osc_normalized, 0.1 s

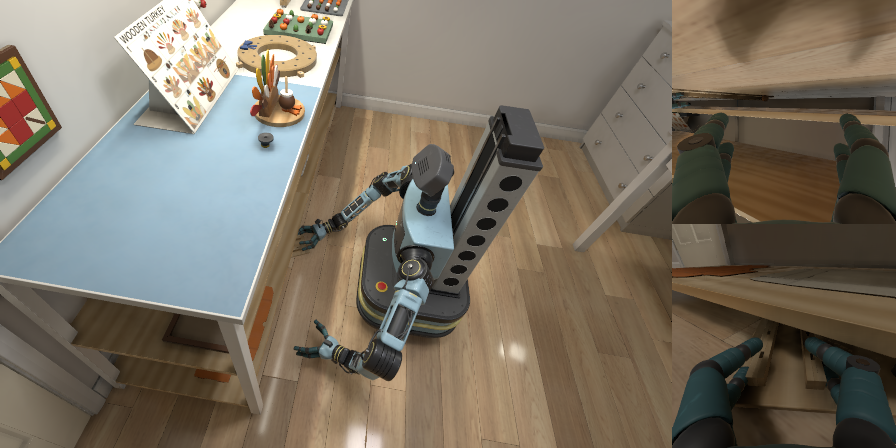R 528 -205 36, 81 53 -24, 54 -84 0, 43, tips 19 -30 131, 19 30 131, -19 49 131, -19 -45 132. L 391 311 91, 86 -40 -31, 42 91 0, 112, tips 19 66 131, 19 -66 131, -19 -66 131, -19 66 131. Base. Camera 314 897 1468, 3 -66 -75, -99 -14 8

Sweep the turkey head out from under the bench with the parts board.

[0.000, 0.010, 0.000, 0.000, 0.002, 0.012, 0.22, 0.000, 0.000, 0.000, 0.000, 0.000, 0.000, 0.000, 0.000, 0.000, 0.000, 0.000, 0.000, 0.000, 0.000, 0.000, 0.000, 0.000, 0.000, -1.00, 0.000, 0.000, 0.000, 0.000, 0.000, 0.000, 0.000, 0.000, 0.000, 0.000, 0.000, 0.000, 0.000, 0.000, 0.000]
